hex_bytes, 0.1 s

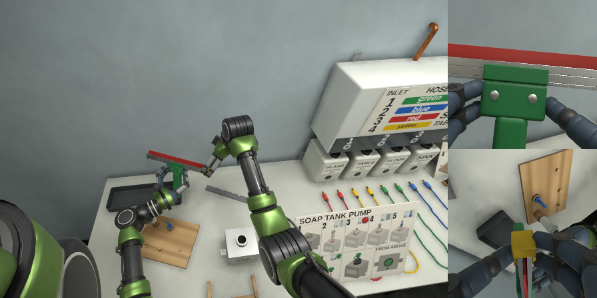R -56 628 479, -51 83 -21, -27 -39 -88, 14, tips 0 -14 144, 12 17 146, -12 17 146. L -175 663 496, 30 -8 95, 95 -1 -30, 53, tips 0 27 144, 12 -43 147, -12 -43 147. Base. Camera 1689, 0 73 68, 100 0 0

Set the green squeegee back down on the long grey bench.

8338067E4800800800FFF800800800800800800800800800800800800800800800B25800800800800800800800800800800800800
